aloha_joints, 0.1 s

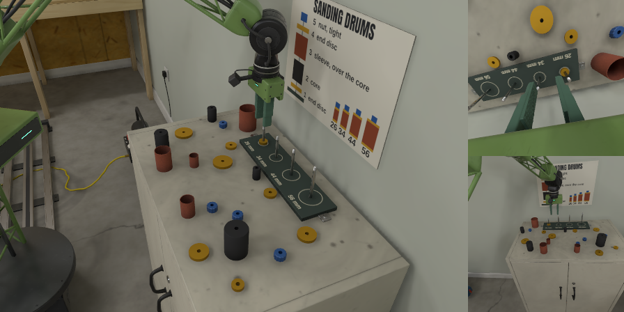R joints -7 43 79 0 58 -28, 974 107 122, 0 0 -100, -57 82 0, 35. Torso joints 618. Base. Camera 1069 -783 656, -15 79 -59, 98 20 1
[-0.115, 0.756, 1.375, 0.005, 1.012, -0.492, 0.34, 0.618, 0.000, 0.000, 0.000]

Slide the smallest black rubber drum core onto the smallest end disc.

[-0.064, 0.768, 1.405, 0.004, 0.969, -0.543, 0.34, 0.618, 0.000, 0.000, 0.000]
